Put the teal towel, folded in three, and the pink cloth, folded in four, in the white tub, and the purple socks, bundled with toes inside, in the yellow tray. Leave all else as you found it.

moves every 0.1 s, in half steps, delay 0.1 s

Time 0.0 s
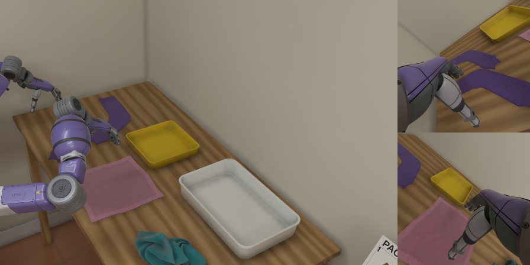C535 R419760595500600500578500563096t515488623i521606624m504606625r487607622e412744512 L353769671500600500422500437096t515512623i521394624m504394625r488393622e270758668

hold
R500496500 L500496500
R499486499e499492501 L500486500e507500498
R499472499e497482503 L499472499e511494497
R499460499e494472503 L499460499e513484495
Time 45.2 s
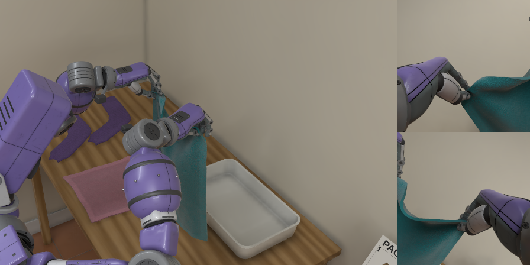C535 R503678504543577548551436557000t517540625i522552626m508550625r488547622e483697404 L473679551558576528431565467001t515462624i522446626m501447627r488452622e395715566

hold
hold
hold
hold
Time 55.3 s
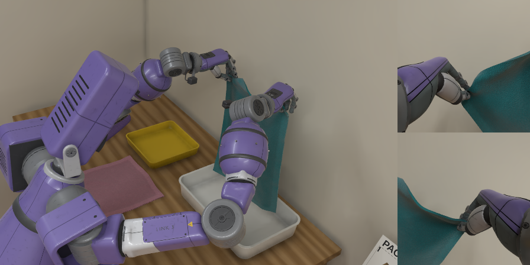C535 R564683545543577548551436557000t517540625i522552626m508550625r488547622e518700444 L530687596557576531433565464001t515462624i522446626m501447627r488452622e435718589

hold
hold
hold
hold
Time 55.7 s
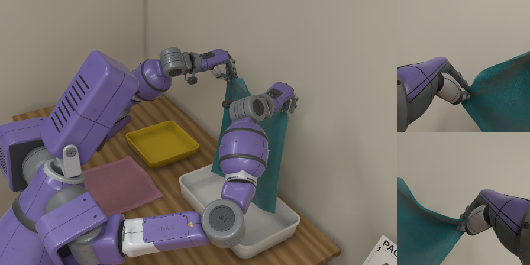C535 R564683545543577548551436557000t517540625i522552626m508550625r488547622e518700444 L530687596557576531433565464001t515462624i522446626m501447627r488452622e435718589

hold
hold
hold
hold
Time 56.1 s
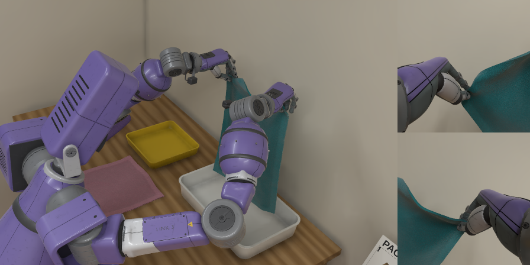C535 R564683545543577548551436557000t517540625i522552626m508550625r488547622e518700444 L530687596557576531433565464001t515462624i522446626m501447627r488452622e435718589

hold
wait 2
R507510504 L507510504
R516522508 L516524508
R526544516 L526544514
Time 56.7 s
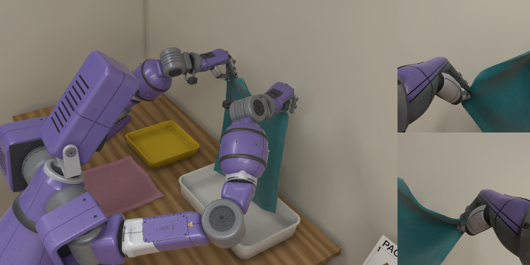C535 R565685546543577548551436557000t517540625i522552626m508550625r488547622e519701444 L532689596557576531433565464001t515462624i522446626m501447627r488452622e435720589

R529560518 L530562516
R521570511 L521574511e492542502
R508578502 L507580504e480546508
R485576490 L485574490
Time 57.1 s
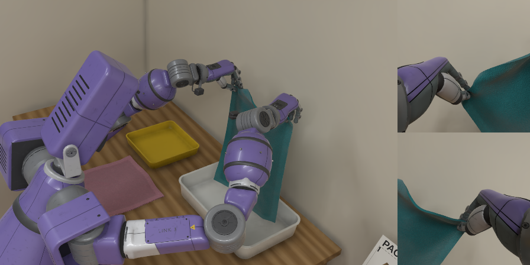C535 R570698548543577548551436557000t517540625i522552626m508550625r488547622e520709444 L536702599557576531433564464001t515462624i522446626m501447627r488452622e433728590

R465568477 L467568478
R450562466 L449562468
R441554462e494526440 L439554461
R438550460 L437550457
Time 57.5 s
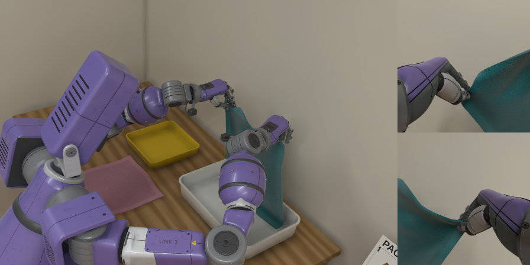C535 R562712543543576548551435557000t517540625i522552626m508550625r488547622e519717433 L528716594557576531433565464001t515462624i522446626m501447627r488452622e424740592

R437552457 L437550457e451534510
R437550457 L436550459
R438548460 L438550460
R439552461 L439552461
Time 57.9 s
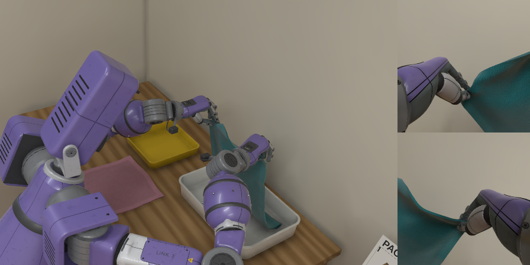C535 R546724533543576548551435557000t517540625i522552626m508550625r488547622e517722422 L513729583557576531433565464001t515462624i522446626m501447627r488452622e413748594

R446552465497500501500 L446552465498500504500
R472556480495500504500 L472554480497500505500
R498560499494500506500 L498558499495500509500e483516498
R526562519492500507500e505514516 L526562519495498509500e497512496
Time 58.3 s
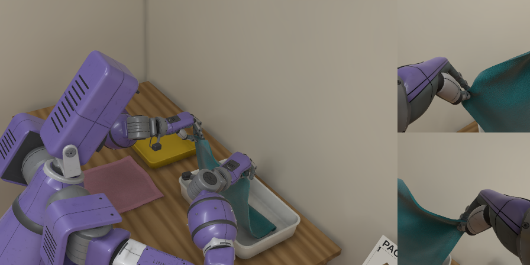C535 R539736528541578546552438558000t517540625i522552626m508550625r488547622e514728417 L506741579555578529431562463001t515463624i522447626m501447627r488453622e406753593

R546558533492500507500e510512532 L547560532495498509500
R559554538e509518539 L559556538
R562552540500502500500e508524540 L562550540
R564552541501504498500 L564552541501500498500
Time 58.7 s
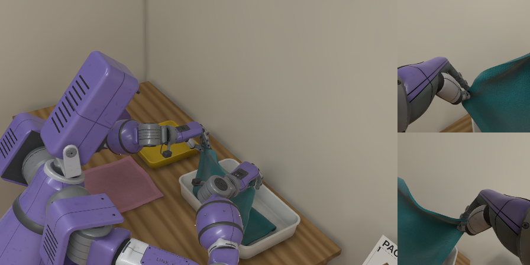C535 R549747535539581543554442560000t517540625i522552626m508550625r488547622e516731424 L516751585551581528429558461001t515463624i522447626m501447627r488453622e410756591

R563548543502504496500 L565548544502498496500
R565546544504504497500 L565546544503498495500
R566548542504504497500 L566546542
R566548542505504496500 L566548542502500496500
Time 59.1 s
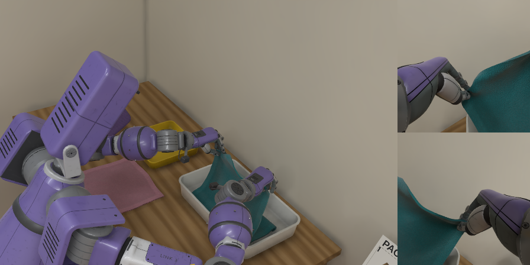C535 R563758544541580543555440558000t517540625i522552626m508550625r488547622e517738436 L530762595552580529430560461001t515463624i522447626m501447627r488453622e417759586

R565546544e498522563 L565546544503498495500e544500476
R565548544504504497500e495520568 L565546544503498495500
R564546541505504496500e493522573 L565546544
R552548535502504496500 L553548533502500496500
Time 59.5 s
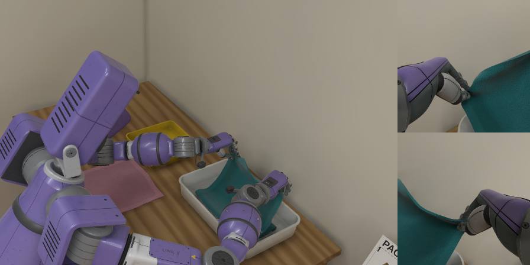C535 R577768553544578544555438555000t517540625i522552626m508550625r488547622e516743450 L544773604554578531432562461001t515463624i522447626m501447627r488453622e427758581

R539546525 L540544523
R505544503496502503500 L507542504499498502500
R475544482494502506500 L476540485496498507500
R450540466491500509500 L451534469493500512500
